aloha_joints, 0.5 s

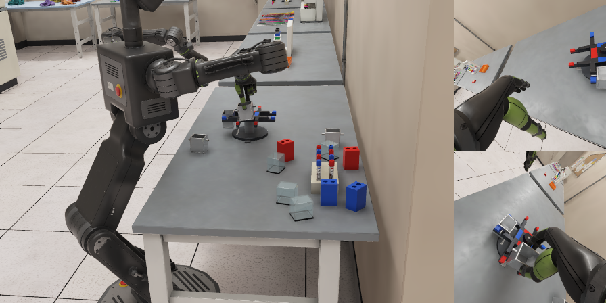R joints 104 39 -108 123 63 -50 43, 431 -45 1008, 10 -6 -99, 63 78 2, 40, tips 15 18 124, 23 73 125, 6 73 125, -10 43 56, -22 41 51. L joints 98 76 -91 132 64 -74 60, 422 276 1048, 0 0 -100, -100 0 0, 96, tips 15 12 123, 21 -106 124, 4 -106 125, -13 -107 122, -28 -104 102. Torso joints 452. Base. Camera -639 -1641 1606, 48 79 -38, 84 -54 -5
[1.706, 1.323, -1.585, 2.303, 1.124, -1.284, 1.048, 1.00, 0.015, 0.012, 0.123, 0.021, -0.106, 0.124, 0.004, -0.106, 0.125, -0.013, -0.107, 0.122, -0.028, -0.104, 0.102, 1.821, 0.680, -1.882, 2.142, 1.107, -0.866, 0.756, 0.42, 0.015, 0.018, 0.124, 0.023, 0.073, 0.125, 0.006, 0.073, 0.125, -0.010, 0.043, 0.056, -0.022, 0.041, 0.051, 0.452, 0.000, 0.000, 0.000]

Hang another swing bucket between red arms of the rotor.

[1.706, 1.323, -1.585, 2.303, 1.124, -1.284, 1.049, 1.00, 0.015, 0.012, 0.123, 0.021, -0.106, 0.124, 0.004, -0.106, 0.125, -0.013, -0.107, 0.122, -0.028, -0.104, 0.102, 1.782, 0.695, -1.884, 2.130, 1.099, -0.825, 0.750, 0.27, 0.016, 0.041, 0.119, 0.022, 0.062, 0.123, 0.006, 0.060, 0.121, -0.010, 0.043, 0.056, -0.021, 0.041, 0.051, 0.452, 0.000, 0.000, 0.000]
